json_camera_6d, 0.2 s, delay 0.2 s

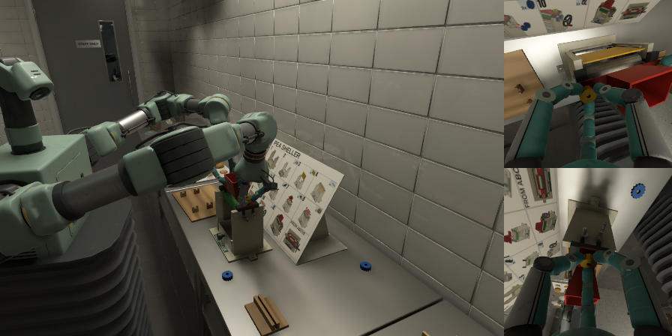R -12 86 931, -12 78 62, -99 -3 -14, 20, tips 0 -16 145, 16 9 146, -17 9 147. L -77 36 1067, 15 99 7, 69 -5 -72, 21, tips 0 18 146, 15 -8 145, -17 -8 146. Base. Camera 618, -2 -93 -37
{"right": {"position": [-0.012, 0.086, 0.931], "rotation": [0.090, 0.629, -0.773, -0.989, -0.033, -0.143], "gripper": 0.020, "thumb": [0.000, -0.016, 0.145], "index": [0.016, 0.009, 0.146], "middle": [-0.017, 0.009, 0.147]}, "left": {"position": [-0.077, 0.036, 1.067], "rotation": [0.707, -0.157, 0.690, 0.692, -0.052, -0.720], "gripper": 0.021, "thumb": [0.000, 0.018, 0.146], "index": [0.015, -0.008, 0.145], "middle": [-0.017, -0.008, 0.146]}, "base": [0.000, 0.000, 0.000]}

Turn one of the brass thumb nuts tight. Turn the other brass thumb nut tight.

{"right": {"position": [-0.014, 0.087, 0.933], "rotation": [-0.826, 0.269, -0.495, -0.550, -0.576, 0.605], "gripper": 0.005, "thumb": [0.000, -0.012, 0.144], "index": [0.008, 0.009, 0.143], "middle": [-0.009, 0.003, 0.142]}, "left": {"position": [-0.078, 0.037, 1.066], "rotation": [0.945, -0.125, -0.301, -0.289, 0.107, -0.951], "gripper": 0.006, "thumb": [0.000, 0.013, 0.144], "index": [0.008, -0.004, 0.142], "middle": [-0.010, -0.007, 0.143]}, "base": [0.000, 0.000, 0.000]}
